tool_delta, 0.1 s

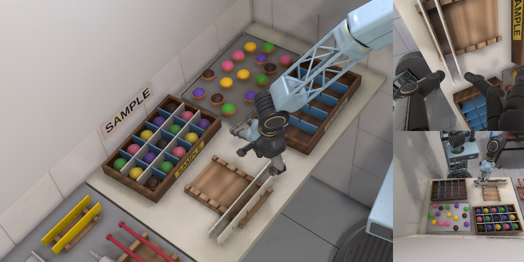R 28 1391 1017, -8 98 16, -50 -18 85, 44, tips 0 -43 176, 30 124 157, 0 24 178, -30 124 157. Base. Camera 1508, -10 77 63, 99 13 0

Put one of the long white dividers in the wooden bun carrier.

R523484497499504482486t500512500i500501500m500495500r500501500
